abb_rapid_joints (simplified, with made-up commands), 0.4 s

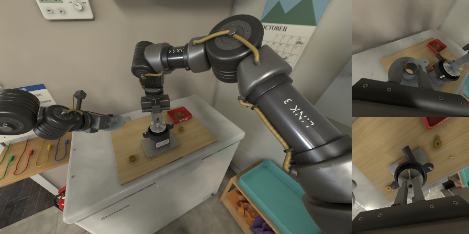R joints 117 -6 -121 67 -69 38 -17, 592 -20 164, 0 0 -100, 0 -100 0, 16. L joints 118 42 -122 122 -29 -29 -50, 614 171 195, 72 -39 -57, -47 -88 0, 32. Torso joints 691. Base. Camera 135 -16 549, 77 -15 -62, -19 -98 0
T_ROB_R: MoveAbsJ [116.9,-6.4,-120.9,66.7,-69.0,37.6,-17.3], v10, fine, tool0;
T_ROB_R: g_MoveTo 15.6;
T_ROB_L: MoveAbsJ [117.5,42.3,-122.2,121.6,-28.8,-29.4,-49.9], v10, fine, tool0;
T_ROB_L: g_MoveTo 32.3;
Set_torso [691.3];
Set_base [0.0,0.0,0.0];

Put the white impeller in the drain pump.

T_ROB_R: MoveAbsJ [116.6,-6.2,-120.8,67.0,-68.9,37.2,-17.2], v10, fine, tool0;
T_ROB_R: g_MoveTo 0.0;
T_ROB_L: g_MoveTo 0.0;
